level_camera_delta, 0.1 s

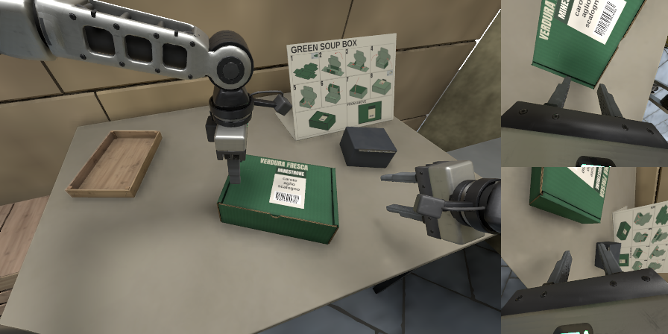R 274 332 252, -21 71 68, -21 -71 67, 50. L -29 317 308, 0 100 1, -3 1 -100, 51. Base. Head 11 46. Camera 478, 0 72 70, 100 0 0

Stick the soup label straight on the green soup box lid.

R500500500 L449494508500492501500 B500500500 E500499
